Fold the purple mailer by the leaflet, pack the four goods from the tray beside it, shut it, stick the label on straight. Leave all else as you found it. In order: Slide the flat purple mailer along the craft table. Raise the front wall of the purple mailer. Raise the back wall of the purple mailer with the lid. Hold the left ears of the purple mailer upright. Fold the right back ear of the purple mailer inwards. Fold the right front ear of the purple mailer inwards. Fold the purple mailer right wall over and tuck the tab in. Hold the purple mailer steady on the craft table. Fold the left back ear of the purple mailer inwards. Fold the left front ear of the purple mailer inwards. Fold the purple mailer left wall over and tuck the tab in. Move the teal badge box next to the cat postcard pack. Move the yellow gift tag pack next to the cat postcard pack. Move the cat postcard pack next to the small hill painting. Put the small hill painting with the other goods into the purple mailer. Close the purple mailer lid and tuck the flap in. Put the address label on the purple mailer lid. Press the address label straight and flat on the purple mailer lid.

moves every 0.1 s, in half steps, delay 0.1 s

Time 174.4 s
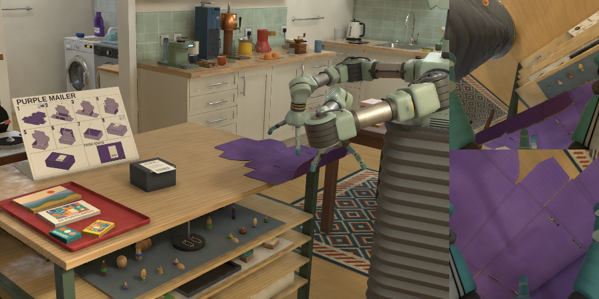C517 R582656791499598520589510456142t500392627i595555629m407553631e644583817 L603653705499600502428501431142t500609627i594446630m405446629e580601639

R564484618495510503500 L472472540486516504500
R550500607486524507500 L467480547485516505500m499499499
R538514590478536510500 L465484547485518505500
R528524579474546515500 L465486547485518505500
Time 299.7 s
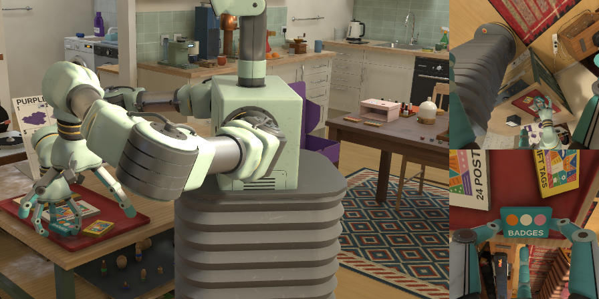C517 R397661585500600500540500408067t500455647i543527647m476514644e430589648 L443603489498598521420511442142t500609627i595445629m405445629e488558424

R500492599500510500500t500512498i487484498m498501501
R501496601500510500500t500510498i491486498m493504502
R501498601500510500500t500508499i494488499m491505503
R501500601500510500500t500506499i495490499m492505502
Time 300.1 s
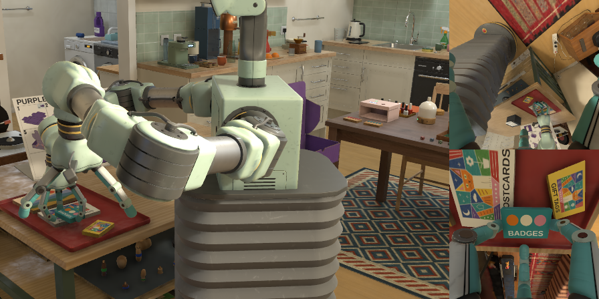C517 R397660602500600500534500406068t500454647i543528647m475515644e436587661 L443603489498598521420511442142t500609627i595445629m405445629e488558424

R501500601500512500500t500508499i493489499m496502501
R501498601500512500500t500511498i487486498m503498499
R500500595500510500500t500516498i482483497m510494497
R501508568t500516497i481482496
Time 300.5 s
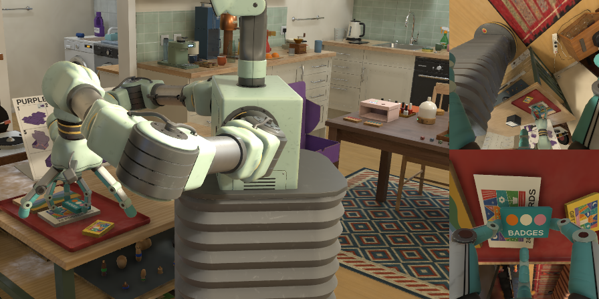C517 R397660618500600500528500404071t500454646i544527646m472516645e444587671 L443603489498598521420511442142t500609627i595445629m405445629e488558424

R502518537i483482496
R501524513500502500500t500512498i487483498m498501501
R501524502t500509499i491486499m494504502e494508492
R502516499t500507499i494488499m491505502
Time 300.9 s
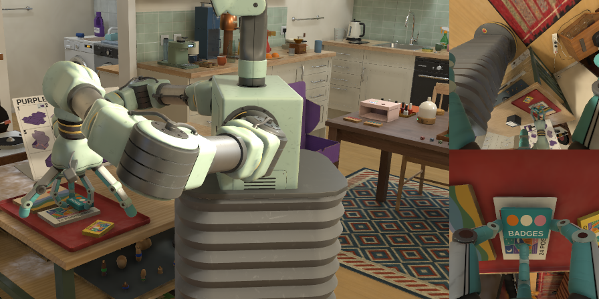C517 R396663625500600500526500403065t500455647i543528647m478513644e446588673 L443603489498598521420511442142t500609627i595445629m405445629e488558424

Rt500506499i495490499m492505501
Rt500507499i494490499m495503501
Rt500511498i489487498m502499499
Rt500515497i483483496m509494497
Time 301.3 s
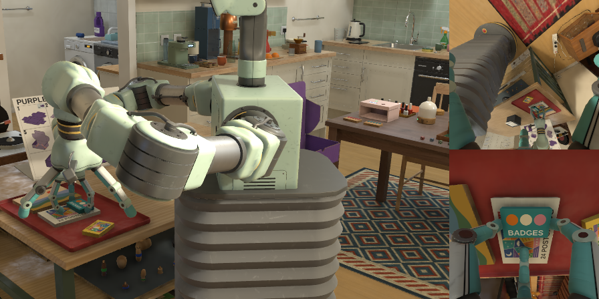C517 R396665625500600500526500403073t500454647i544527647m470518645e445588673 L443603489498598521420511442142t500609627i595445629m405445629e488558424

Rt500516497i481482496m510494497
Rt500516497i482482496
Rt500514498i485483497m501499500
R501500497t500512498i488485498m496502502
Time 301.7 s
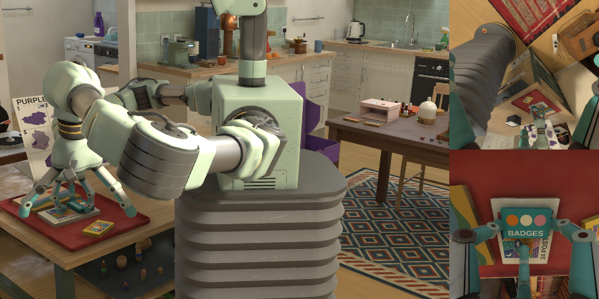C517 R397665625500600500526500403064t500455646i543528646m479512642e445588673 L443603489498598521420511442142t500609627i595445629m405445629e488558424

Rt500509499i492487499m493504503
Rt500507499i494489499m492505502
Ri495491500m493504502
Rt500509499i491489499m498501500
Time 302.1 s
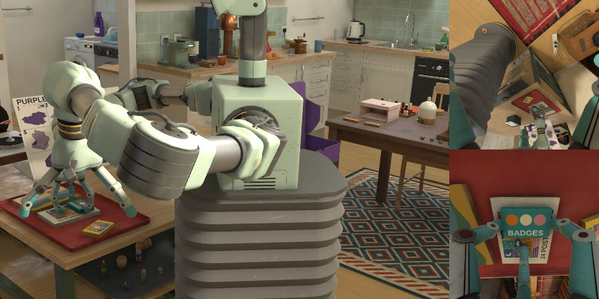C517 R396665625500600500526500403071t500454647i544527646m472516645e445588673 L443603489498598521420511442142t500609627i595445629m405445629e488558424

Rt500513498i486485498m505497498
Rt500516497i481483496m510494496
Rt500508499i491491499m504498499
Rt500499500i501500500m495503502
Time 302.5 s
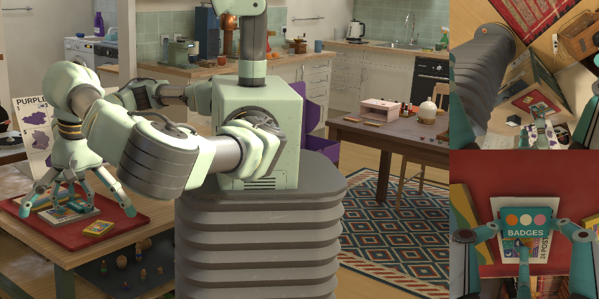C517 R396665625500600500526500403067t500454646i544527646m477513643e445588673 L443603489498598521420511442142t500609627i595445629m405445629e488558424

Rt500498500i502501500m491505503
Rt500497500i503501500m492505502
R503498501t500497500i504501500m494503500
Rt500493500i508503500m488507500
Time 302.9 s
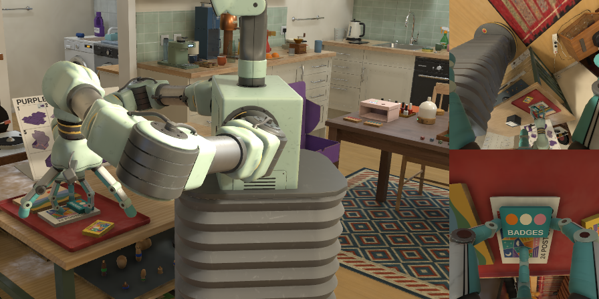C517 R396665624500600500526500403077t500451647i545528646m469518646e445588672 L443603489498598521420511442142t500609627i595445629m405445629e488558424

Rt500491500i511505500m482510501
Rt500494500i511505500m486509501
Rt500498500i508504500m491506500
Ri500499500m496502500
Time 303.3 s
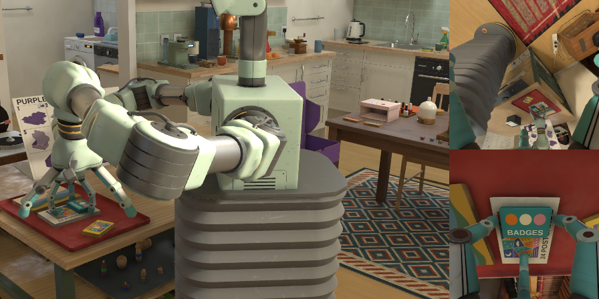C517 R396665625500600500526500403101t500443647i555532646m454527647e445588673 L443603489498598521420511442142t500609627i595445629m405445629e488558424

Ri496498500m498501500
Ri495497500
R505484496500498500500i495497500
R510460489500494500500i495497500
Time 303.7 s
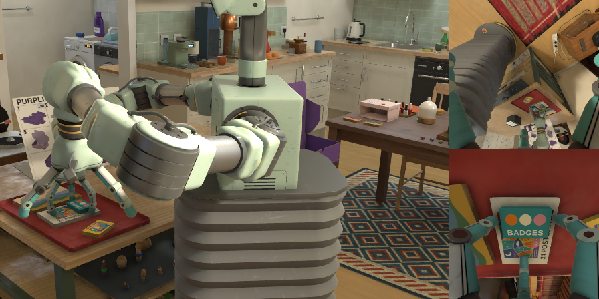C517 R396665625500600500526500403102t500443647i554531646m451529646e445588673 L443603489498598521420511442142t500609627i595445629m405445629e488558424

R522448472500488500500t500505500i491495501m509494500
R538460454500480500500t500514499i482490500m520488498
R552478436500474500500t500499500i500500501m499501500
R557492429500470500500i505503500
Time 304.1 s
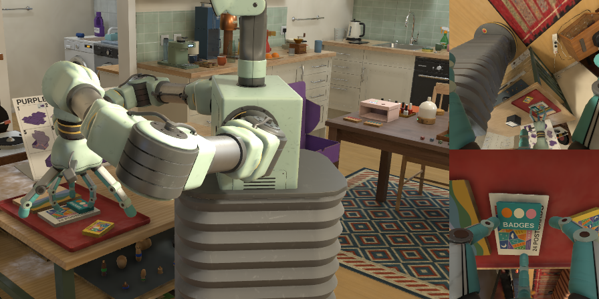C517 R399659621500600500531500405084t500449647i544526647m459523646e445585673 L443603489498598521420511442142t500609627i595445629m405445629e488558424

R558496426500470500500
R558498426500470500500m495503500
R557498425500470500500
R558498426500470500500
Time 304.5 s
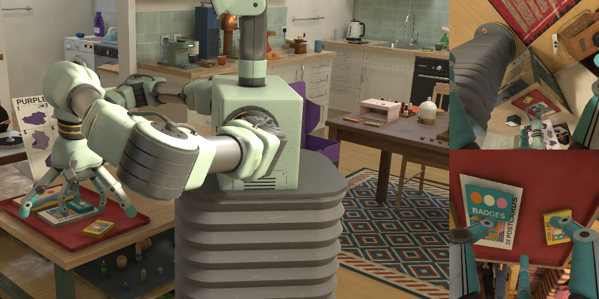C517 R408658609500600500547500412097t500443647i549528647m452528647e442585669 L443603489498598521420511442142t500609627i595445629m405445629e488558424

R555506430500472500500
R547524440500476500500
R535530457499482498500
R520522477
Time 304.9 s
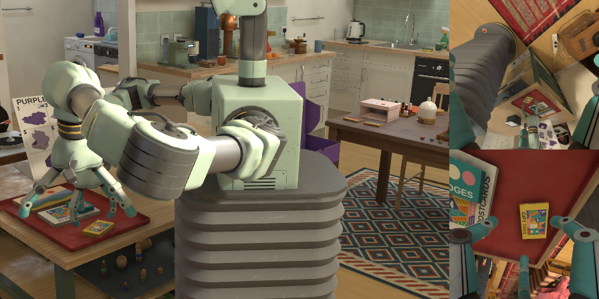C517 R418660596500600500562501422097t500443647i549528647m451528647e437588661 L443603489498598521420511442142t500609627i595445629m405445629e488558424

hold
hold
hold
hold
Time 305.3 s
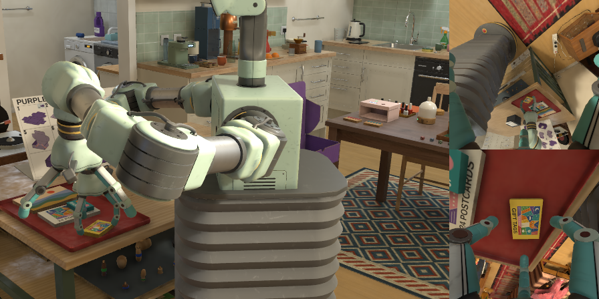C517 R420662594500600500565500424097t500443647i549528647m451528647e437589661 L443603489498598521420511442142t500609627i595445629m405445629e488558424

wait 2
R503502501t500506500i493496500m504498500
R502506499i492495500
R504510498i496498500m504497500
R504512498t500503500i497498500m504497500
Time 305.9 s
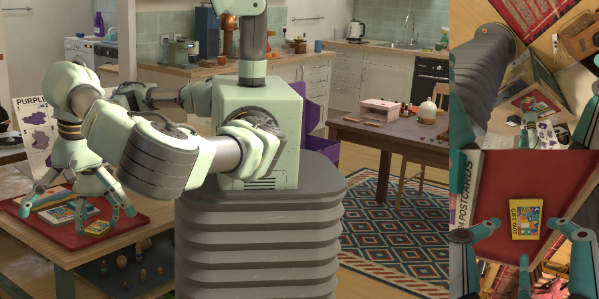C517 R420663594500600500565500424087t500448647i543525647m454527647e437589661 L443603489498598521420511442142t500609627i595445629m405445629e488558424

R504520498t500504500m504497500
R503526501t500502500i496498500
R503522501t500513498i482490496m517491497
Rt500505499i494496499m507496499
